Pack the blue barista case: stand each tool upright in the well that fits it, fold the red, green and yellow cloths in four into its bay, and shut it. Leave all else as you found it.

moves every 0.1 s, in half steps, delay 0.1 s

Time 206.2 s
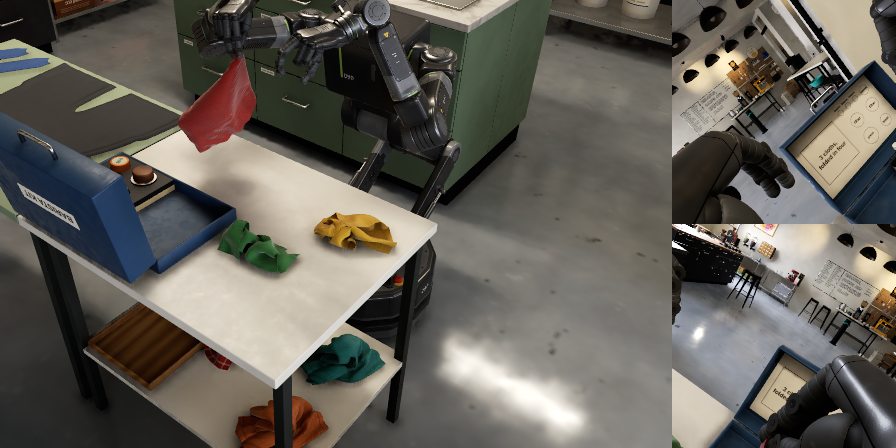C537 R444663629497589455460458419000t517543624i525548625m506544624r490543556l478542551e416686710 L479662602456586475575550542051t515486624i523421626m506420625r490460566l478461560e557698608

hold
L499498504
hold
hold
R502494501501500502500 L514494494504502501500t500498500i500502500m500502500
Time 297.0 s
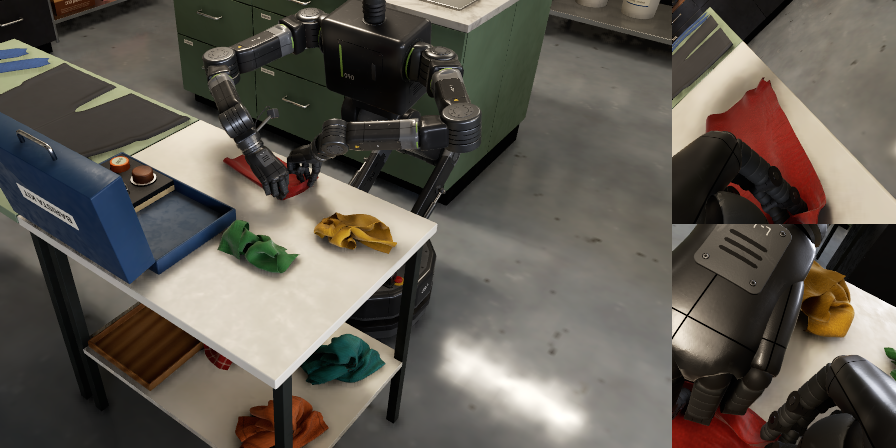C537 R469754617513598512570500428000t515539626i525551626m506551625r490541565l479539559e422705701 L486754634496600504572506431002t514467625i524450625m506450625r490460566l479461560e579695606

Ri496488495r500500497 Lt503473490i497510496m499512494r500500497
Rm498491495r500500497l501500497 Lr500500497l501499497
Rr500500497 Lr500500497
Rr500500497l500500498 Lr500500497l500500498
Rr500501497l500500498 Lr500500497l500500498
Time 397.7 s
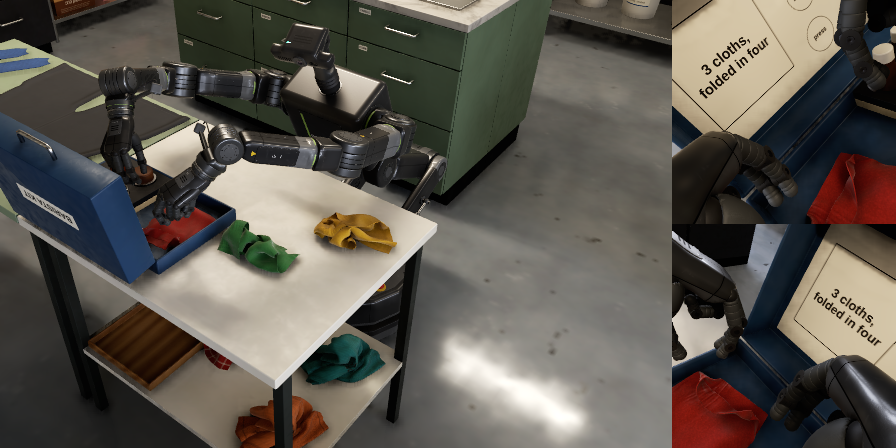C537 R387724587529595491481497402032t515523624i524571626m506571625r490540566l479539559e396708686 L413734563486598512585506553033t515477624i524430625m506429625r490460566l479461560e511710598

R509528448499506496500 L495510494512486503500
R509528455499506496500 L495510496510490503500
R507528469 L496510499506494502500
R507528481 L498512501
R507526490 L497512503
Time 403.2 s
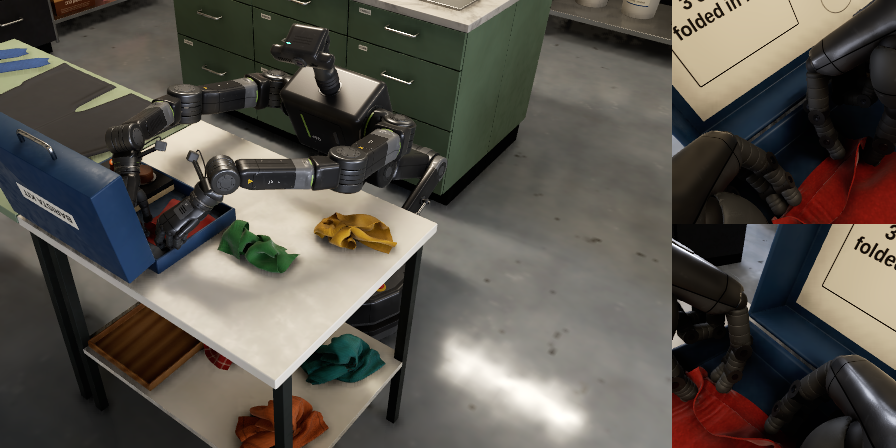C537 R391752572532594488477496403016t515530625i524557625m507565626r490540566l479539559e399721676 L410752562481596518578504562013t516466624i524439625m507438626r490460566l479461560e511719595

R504502509i500495500m499494500 L505500504t500496500i500505500
R504502509t499505500i500494499m499493499 Lt500495500i500505500m499506499
R504504509t499505500i500494499m500493499 L505500504t500495500i500505500m499506500
R504504509t500506500m500493499 Lt499494500i500506500m500506500
R504504509t500507500m500493499 L503502503t499493500i500506500m500507499
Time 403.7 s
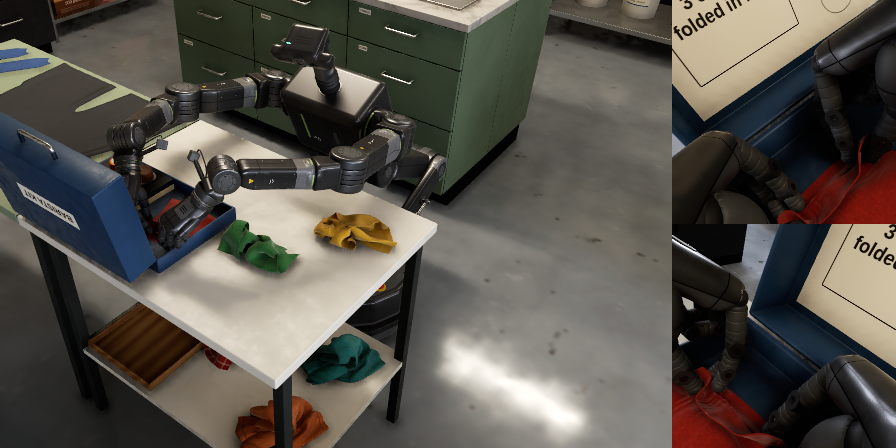C537 R391752573532594488477496403004t515536625i525550626m507560626r490540566l479539559e397721678 L410752562481596518578504562003t516462625i524445626m506443626r490460566l479461560e512719595

Rt500503499i499498499m500494499 Lt499493499i499507498m500508498
Rm500494500 Lt499492499i499506498m499504498
Rm500494499 Lt500488496i498506498m499508496r500500499l500500499
Rm499494500 Lt502477492i497510496m498514494r500500497l501500497
Rt501512497i498496499m499496498r500500499 Lt503471488i495513494m498517492
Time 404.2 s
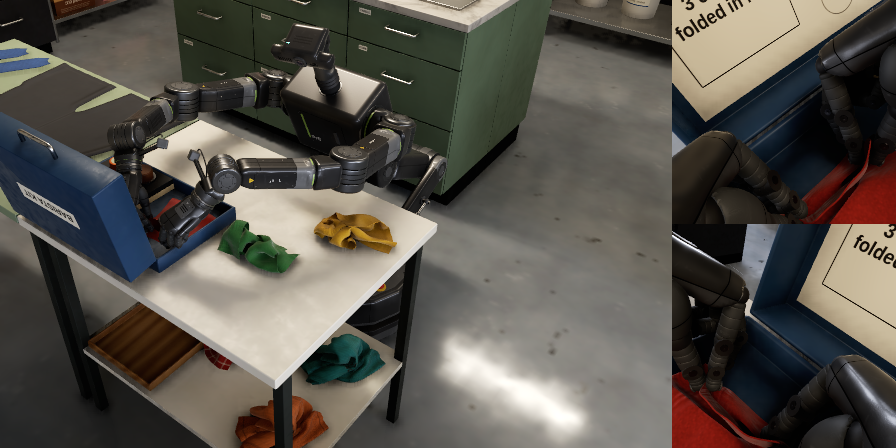C537 R392752574533594488476496403000t515535625i524548625m507551626r490540566l479539559e397721679 L410751562481596518578504562000t515460626i525450625m507445627r490460566l478461560e512719595

Rt502521493i497492497m499493495r500500497l500500498 Lr500500497l501499497
Rt503528489i496489495m499490493 Lr500500497l501500497
R501504502t503526490r500500497l501500497 Lt502472489r500500497l500500498
Rr500500497 Lr500500497l500500498
Rr500500497l501501498 Lr500500497l500500498
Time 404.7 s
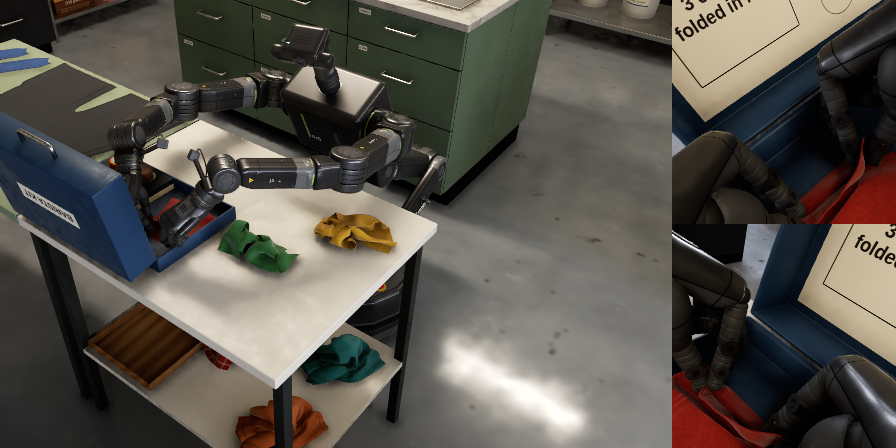C537 R392752574533594489476496403000t515537625i524549625m508551625r490540563l479539557e397721679 L410751562481596519578504562000t515459626i522450626m509447627r490460561l479461555e512719595

R503500503r500500497l500500498 L504502501l500499498
R503496505r500500497l500500498 L505498504500500500500r500499498l500499498
R504490509498500501500l500500498 L508490507498500501500
R507482512m497490494r500501497l500501498 L509482511497502503500r499499499l500499499
R508474515496500501500l500501498 L509476513r499499499
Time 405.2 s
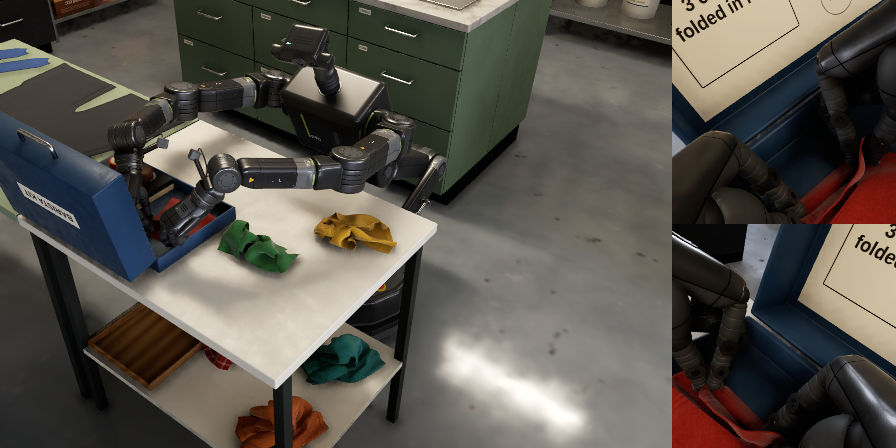C537 R392751575533594488477496403000t515537625i524549625m508551625r490540559l479540554e396721680 L410751563481596518578504562000t515459626i522450626m509447627r490459557l479460552e513718594

R508472515496500501500 L509474513497502503500t502479493i499511496m497513494l500499499
R506474514496500501500r499501499l500501499 L509474513497502503500t501484495i500508497m497510496r500499499
R507476512496500501500 L509476513499502504500i499508497r500499499
R507476512r499502499l500501499 L507478512499502504500m497511495r500499499
R507476512496500501500 L507478512497502503500
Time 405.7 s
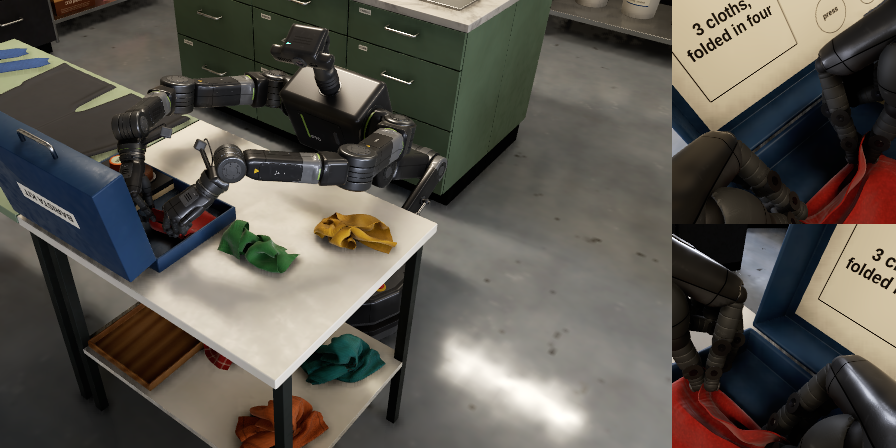C537 R393746577532594485477492403000t515539625i524549625m505550625r490542556l478541551e393718685 L412745565478596516579508560000t515460626i524452625m507447628r490458556l478458551e517716593

R507478512 L507478512
R505482510498500501500 L508480509499500502500
R504488507 L505488506499500502500
hold
hold
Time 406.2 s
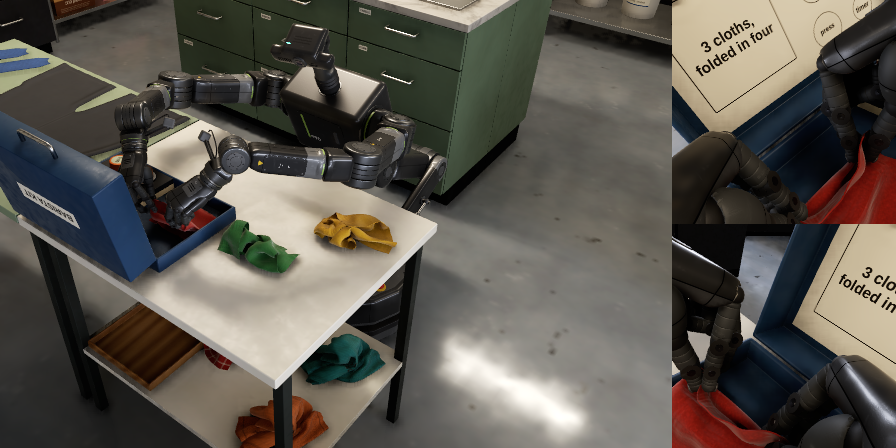C537 R394741580531593483476490403000t515539625i524549625m505550625r490543556l478542551e391716688 L413741567476596515580510560000t515461626i524452625m507448628r490457556l478458551e520714593

hold
hold
hold
R502500499
hold
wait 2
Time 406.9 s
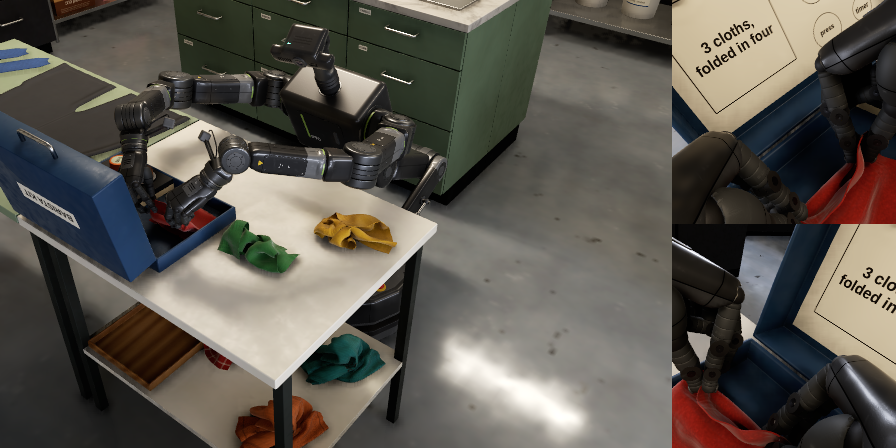C537 R394741579531594483477490403000t515539625i524549625m505550625r490543556l478542551e391716688 L413741567476596515580511559000t515461626i524452625m507448628r490457556l478458551e520714593

hold
R505490510498500499500 L506490508
R510482517498500501500 L510482515499502502500
R514468525496500501500 L514468523497502503500
R516462530496500501500 L517462528496502505500e519480499
R517458534494500500500 L518458530496502505500
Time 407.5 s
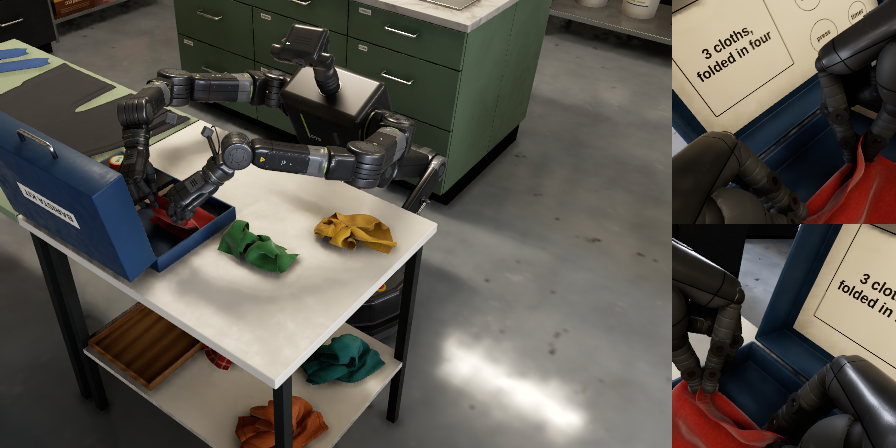C537 R395738582531593481477488403000t515539625i524549625m505550625r490543556l478542551e390715691 L414738570475596514580512559000t515461626i524452625m507448628r490457556l478458551e522713592

R517458534495500503500 L518460532496502505500
R516460532495500503500 L516462530497502503500
R518460532496500501500 L516462530497502503500
R517458534494500500500 L518460530496502505500
R518458532494500500500 L518458530496502505500
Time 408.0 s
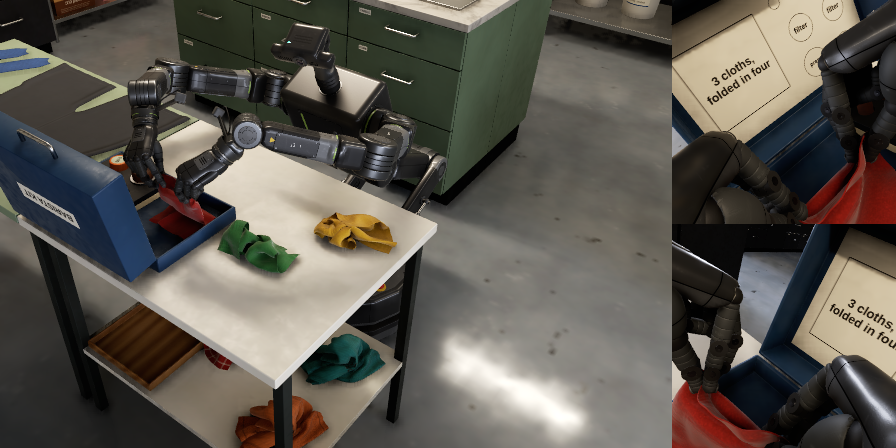C537 R399728590529593477477483404000t515539625i524549625m505550625r490543556l478542551e387711700 L418728577472595512580517557000t515461626i524452625m507448628r490457556l478458551e528707592

R515458527493500502500 L515458527496502505500
R507458519493500502500 L510458517496502507500e509484505
R496456505491498504500 L498458501495502509500e500486506
R488454492487498502500 L489456488493500510500
R484456485484500504500 L482458482492500512500
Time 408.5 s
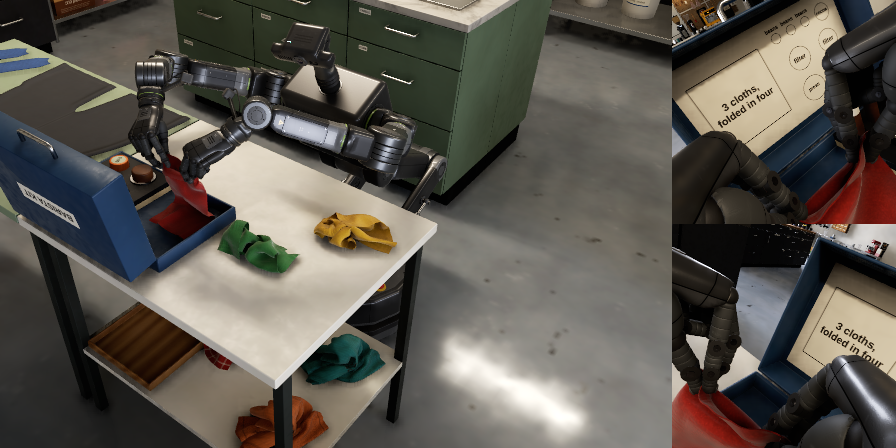C537 R401717595528591470477476406000t515539625i524549625m505550625r490543556l478542551e385708705 L420718582466594508580524555000t515461626i524453625m507448628r490457556l478458551e532703593

R480458482484500504500 L483456480492500514500
R482454482484500504500 L485454481492500514500
R484454483484500504500 L484454483490500514500
R484454483484502504500 L484454483490500514500
R482456484484502504500 L484456483492500514500
